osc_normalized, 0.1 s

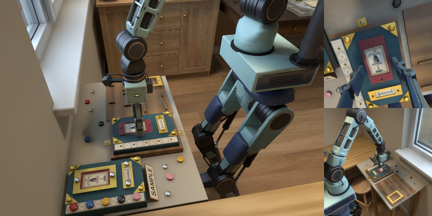R 464 126 58, 0 0 -100, -2 -100 0, 65. Base. Camera 509 729 632, -16 -75 -65, -98 21 0

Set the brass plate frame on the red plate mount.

[-0.002, -0.005, 0.031, 0.000, 0.000, 0.000, -0.04, 0.000, 0.000, 0.000]
